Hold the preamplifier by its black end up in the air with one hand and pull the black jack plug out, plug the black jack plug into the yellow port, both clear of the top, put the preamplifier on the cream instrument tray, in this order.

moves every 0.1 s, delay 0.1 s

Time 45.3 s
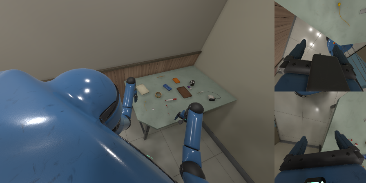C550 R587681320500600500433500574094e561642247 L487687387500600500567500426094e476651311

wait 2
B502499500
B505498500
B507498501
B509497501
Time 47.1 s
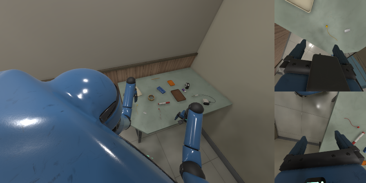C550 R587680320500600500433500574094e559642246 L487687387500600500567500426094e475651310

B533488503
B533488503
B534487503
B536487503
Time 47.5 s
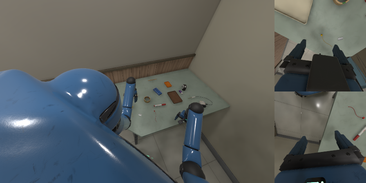C550 R587681319500600500433500574094e559642246 L487687387500600500567500426094e475651310

B537487503
B537487503
B538486503
B538486503
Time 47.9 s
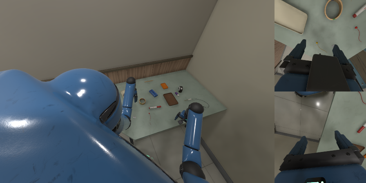C550 R587680320500600500433500574094e559642246 L487687387500600500567500426094e474651310

B539486503
B539486503
B539486503
B539486503
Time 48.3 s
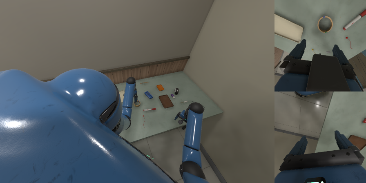C550 R587680320500600500433500574094e559642246 L487687387500600500567500426094e474651310

B539486503
B538486503
B537487503
B537487503
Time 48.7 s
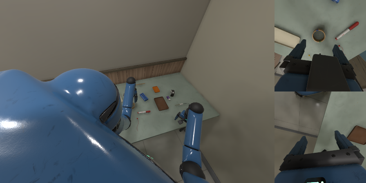C550 R587681319500600500433500574094e559642246 L487687387500600500567500426094e474651310

B537487503
B536487503
B535487503
B534487503
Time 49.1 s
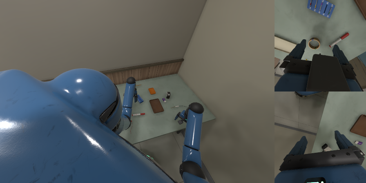C550 R587681320500600500433500574094e559642246 L487687387500600500567500426094e475651310

B532488502
B531489502
B530490502
B529490503
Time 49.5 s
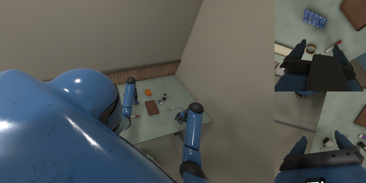C550 R587680320500600500433500574094e559642246 L487687387500600500567500426094e475651310

B527490502
B525491502
L500499499 B523492502
B521492502
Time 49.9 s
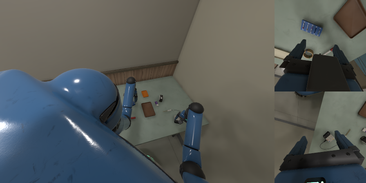C550 R587681319500600500433500574094e559642246 L487687387500600500567500426094e475651310

B519492501
B518493501
B516495501
B513496501
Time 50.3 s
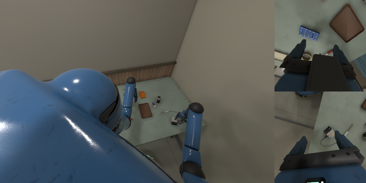C550 R587680320500600500433500574094e560642246 L487687387500600500567500426094e476651311

B511496501
B509496501
B507497501
B505498501
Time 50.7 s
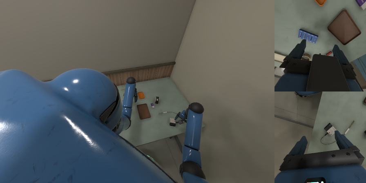C550 R587681319500600500433500574094e560642246 L487687386500600500567500426094e476651310

hold
hold
hold
hold
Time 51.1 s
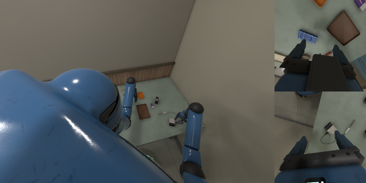C550 R587681319500600500433500574094e561642246 L487687387500600500567500426094e476651311

hold
hold
hold
R501502498500501502500 L505500497500499500500
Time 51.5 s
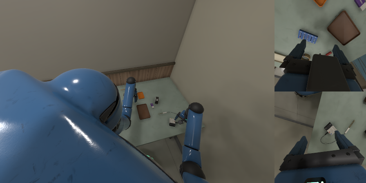C550 R587680320500600500433500574094e561642247 L487687387500600500567500426094e476651311

R502504496501502504500 L511501494500498500478
R504507493501504506500 L520501488500496500500
R505510489502506509460 L530501482500495500500
R506513486503508513460 L538502478500493500500
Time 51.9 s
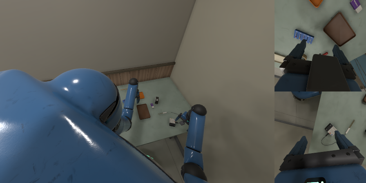C550 R588683317493600501437494577094e563642245 L494688383500600500570500429090e478652309

R507514486503510514460 L543504475500492500500
R507512486503510514500 L545504475500492500500
R506510486504510514467 L544505475500492499500
R505508487504510514500 L543506475500492499500
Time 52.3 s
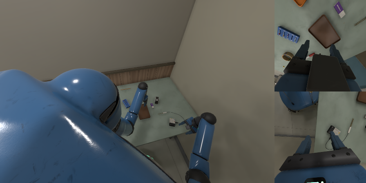C550 R591689311473596509451478585058e566645239 L513689372499600500578501438072e481653303

R504507488504510514500 L543506475500492499500
R504505488505510513500 L544506475499492499500
R505503489505510513500 L544507475499492500500
R506502489505510513500 L544508475500492500500
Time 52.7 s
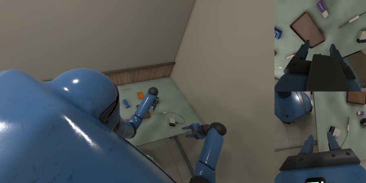C550 R593691306456587521471464589047e569647232 L532692361500600500585500448072e486654299

R506501490505510513500 L544509475500492499500
R505499490505510513500 L544510475500492499500
R506498490505511513500 L544510476500492499500
R507497490505511513500 L543511476500492499500
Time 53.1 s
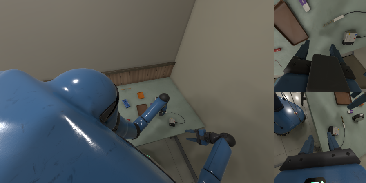C550 R595691302444575535493454588047e571649226 L551697350499600500591501459072e492653298

R507496490506511512500 L543511475500492499500
R507495490506511512500 L543511475500492499500
R508494490506511512500 L543511477500493499500
R508494491505510511500 L539511479499493500500
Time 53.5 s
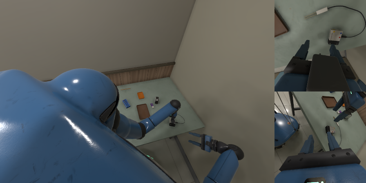C550 R599689297439560551518447583047e571650220 L570702339500600501596501470072e501650297

R507494493505508509500 L533510482499494500500
R505496495504505506500 L523506487500496499500
R503498497502503504500 L513503493500498499500
R500498499501502502500 L506502497500499499500
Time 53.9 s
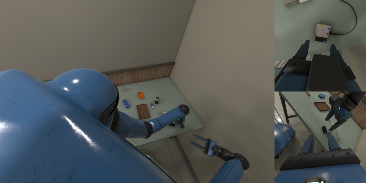C550 R601688294438549562533445577047e570651216 L582706332499600500597501478072e510646298

hold
hold
R500500500
L500500500
L499504500
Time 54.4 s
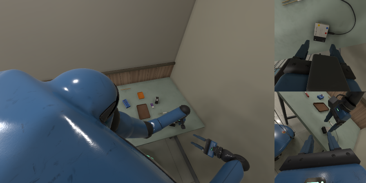C550 R602687294438548563534445576047e570651215 L584706331500600500598500478072e511646297

L498510500
L498519500
L498524500
L498524501
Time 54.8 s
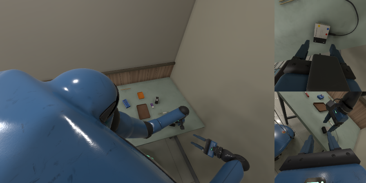C550 R602687294438548563534445576047e570651215 L583711331500600500598500478072e511646297

L499521501
L500514500
L500508499500500500460
L500504499500500500460
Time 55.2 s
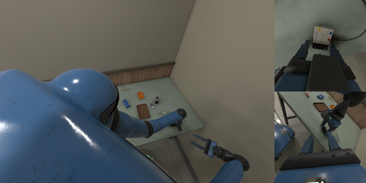C550 R602687294438548563534445576047e570651215 L583720331500600500598500478072e512645298

L500502500500500500460
hold
L499500500500500500460
L499500500500500500460
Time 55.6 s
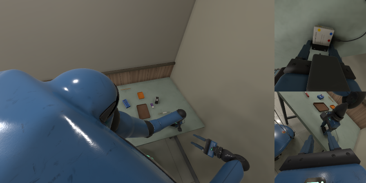C550 R602687294438548563534445576047e570651215 L583721331500600500598500478055e512645298

L500500500500500500490
L500500500500499500490
L500500500500499500490
hold
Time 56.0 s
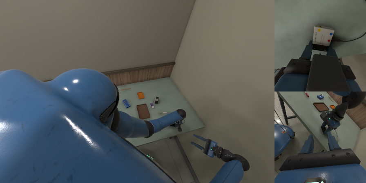C550 R602687294438548563534445576047e570651215 L583721331500600500598500479049e512645298

hold
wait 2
R497499503500501502500 L499495500500502500500
R494499507501503504500 L499489500500504500500
R489498514503506506500 L499480501500506500500
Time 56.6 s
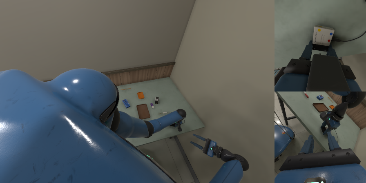C550 R601687295438546563536445575047e570651215 L582720331500600500597500477049e512645298

R484497519504508509500 L498473502500508500500
R481495522504510512500 L495469505501512500500
R480495523504512513500 L492469508500515500500
R481495522504512514500 L488472512500516500500
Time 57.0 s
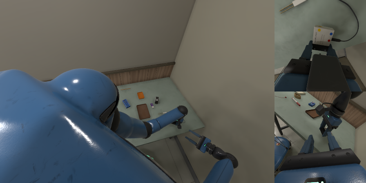C550 R594686304441534574554448567047e566653214 L581708333500600500593500462049e510647297

R482495519503511515500 L486476515500517500500
R485495517502511516500 L485479516500518501500
R487496515502511516500 L485480516500519501500
R488498512501511516500 L485482516500518500500
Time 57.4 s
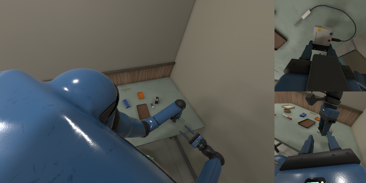C550 R587684312449518584575461554047e559655212 L575698339500600500579500439049e507648299

R489498510500511516500 L484483516501518500500
R490499507500510516500 L484484516501518500500
R491500506500510516500 L484486516500518500500
R492501508499509515500 L485488516500518501500
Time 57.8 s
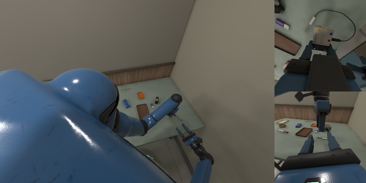C550 R582683317460506591589481541047e553656209 L568691347500600500560500420049e504648301

R493502510499508514500 L486490516500518501500
R492502516500506510500 L487492515500516500500
R491501523500504506500 L488494512500514500500
R490500530500502503500 L491496508500510500500
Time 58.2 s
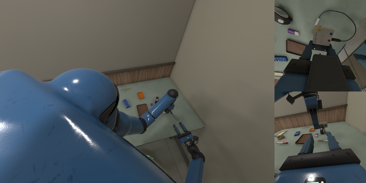C550 R579684323469500595595498531047e550656207 L562687353500600500537500407049e502648304

R489500533500501501477 L495498505501506500500
R490499532 L498499502
R491500527
R493500519 L500499500
